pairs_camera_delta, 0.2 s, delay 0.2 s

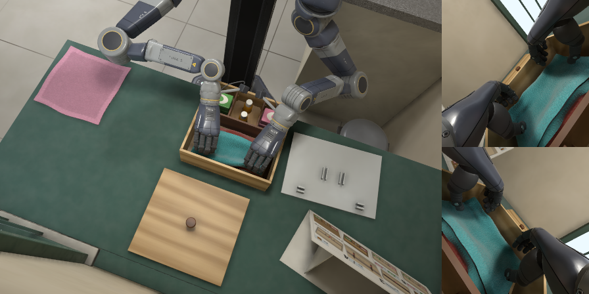R -38 -14 1137, -16 61 78, 4 79 -61, 48, tips 15 15 124, 21 78 125, 4 79 125, -12 79 122, -27 81 109. L 108 38 1127, -17 61 78, 60 -56 57, 48, tips 15 -16 124, 21 -78 125, 4 -79 125, -13 -79 122, -27 -81 109. Base. Camera 1130, 7 -36 -93

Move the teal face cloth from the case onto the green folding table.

R: position x=+0 y=-2 z=-3 rotation rx=+1.1 ry=+0.6 rz=-0.1 grip=+2 thumb thumb_x=+0 thumb_y=-1 thumb_z=+0 index index_x=+0 index_y=+0 index_z=+0 middle middle_x=+0 middle_y=+1 middle_z=+0 ring ring_x=+0 ring_y=+0 ring_z=+0 little little_x=+0 little_y=+1 little_z=+0 | L: position x=+1 y=-2 z=-2 rotation rx=+1.1 ry=+0.2 rz=+0.0 grip=+2 thumb thumb_x=+0 thumb_y=+2 thumb_z=+0 index index_x=+0 index_y=-1 index_z=+0 middle middle_x=+0 middle_y=-1 middle_z=+0 ring ring_x=+0 ring_y=-1 ring_z=+0 little little_x=+0 little_y=-1 little_z=+0 | base forward=+0 left=+0 turn_left=+0.0
